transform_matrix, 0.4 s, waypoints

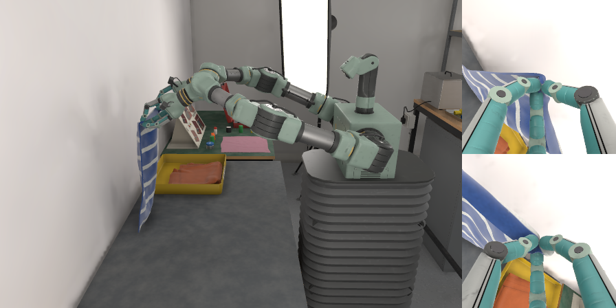R 800 -102 1151, 85 0 -52, 13 -97 22, 4, tips 0 -10 147, 7 5 146, -11 3 147. L 801 111 1149, 85 0 -52, 50 26 82, 3, tips 0 12 146, 10 0 147, -3 -6 145. Base. Camera 438 1414 1542, 5 -93 -37, -100 -5 -2
right matrix: 0.503 0.131 0.855 0.800 0.259 -0.966 -0.004 -0.102 0.825 0.224 -0.519 1.151; gripper: 0.004; thumb: 0.000 -0.010 0.147; index: 0.007 0.005 0.146; middle: -0.011 0.003 0.147
left matrix: -0.134 0.504 0.853 0.801 0.967 0.256 0.000 0.111 -0.219 0.825 -0.521 1.149; gripper: 0.003; thumb: 0.000 0.012 0.146; index: 0.010 0.000 0.147; middle: -0.003 -0.006 0.145
base: 0.000 0.000 0.000

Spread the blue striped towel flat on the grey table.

right matrix: 0.506 0.129 0.853 0.736 0.260 -0.966 -0.008 -0.102 0.822 0.226 -0.522 1.106; gripper: 0.024; thumb: 0.000 0.014 0.131; index: -0.019 -0.011 0.124; middle: 0.021 -0.012 0.123
left matrix: -0.134 0.504 0.853 0.737 0.965 0.261 -0.003 0.112 -0.224 0.823 -0.522 1.104; gripper: 0.022; thumb: 0.000 -0.009 0.133; index: -0.021 0.012 0.122; middle: 0.021 0.012 0.123
base: 0.000 0.001 0.000
